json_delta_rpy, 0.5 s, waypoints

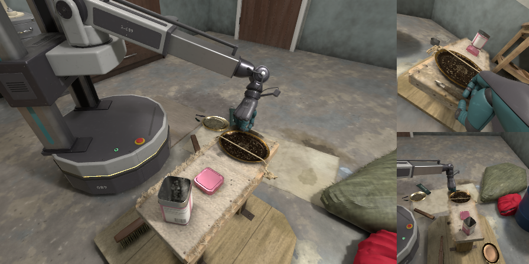R 675 -258 -5, 9 -11 -99, -69 -72 1, 0, tips 18 37 104, 19 57 102, 7 35 83, -8 31 74, -18 31 67. Camera 452 -912 549, 2 77 -64, 100 -5 -2

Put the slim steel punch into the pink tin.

{"arm": {"position": {"x": -0.2, "y": 0.2, "z": 16.7}, "rotation": {"roll": 0.3, "pitch": -0.1, "yaw": 0.0}, "thumb": {"thumb_x": 0.0, "thumb_y": 4.1, "thumb_z": -1.6}, "index": {"index_x": 1.0, "index_y": -5.5, "index_z": -1.5}, "middle": {"middle_x": -0.1, "middle_y": -0.1, "middle_z": -0.3}, "ring": {"ring_x": -0.1, "ring_y": -0.1, "ring_z": -0.8}, "little": {"little_x": 0.5, "little_y": 0.0, "little_z": 0.9}}}
